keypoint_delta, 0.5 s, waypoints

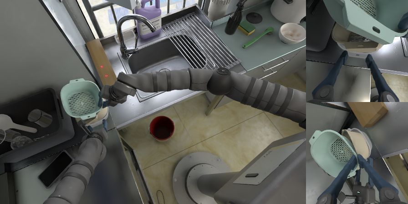R -280 731 321, -63 78 4, 78 63 -5, 1. L -329 834 245, -27 74 61, 91 0 41, 63. Camera 1701, -5 91 41, 100 5 0

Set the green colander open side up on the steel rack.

R501480500503503501496497501 L499500500496500498504500502
